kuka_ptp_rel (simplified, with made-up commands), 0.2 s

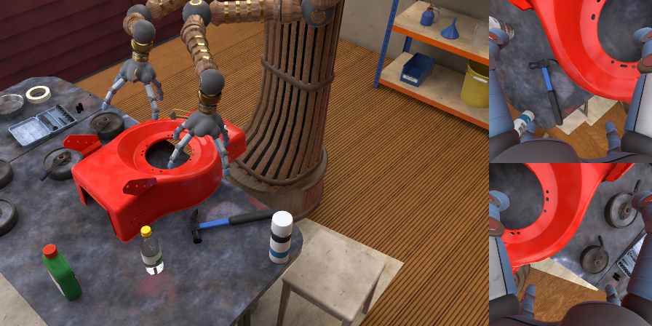R joints 31 67 -73 107 53 -102 149, 730 -72 962, 34 3 -94, 7 -100 -1, 195, tips 0 -128 167, 128 0 167, 0 128 167, -128 0 167. L joints -47 88 93 110 -74 -81 29, 706 301 937, 26 2 -97, 7 -100 0, 195, tips 0 128 167, 128 0 167, 0 -128 167, -128 0 167. Torso joints 266. Camera 1372 1265 2064, -48 -52 -71, -74 67 0

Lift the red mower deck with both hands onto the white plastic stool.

R: PTP_REL {A1 0.21, A2 -0.67, A3 -0.52, A4 -0.08, A5 -0.72, A6 0.48, A7 -0.22}
L: PTP_REL {A1 0.00, A2 -0.46, A3 0.44, A4 -0.10, A5 0.58, A6 0.26, A7 0.00}
